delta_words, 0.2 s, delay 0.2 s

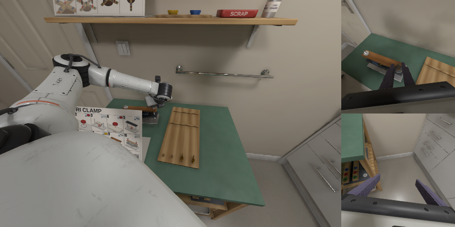R 483 591 -81, 38 71 60, 85 0 -53, 128. L -103 434 563, -30 73 61, 90 0 44, 25. Base. Head 42 42. Camera 1380, 0 67 74, 100 0 0

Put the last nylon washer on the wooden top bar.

R right 0 L left 10 down 9 away 22 close 10 B500500500 E500500
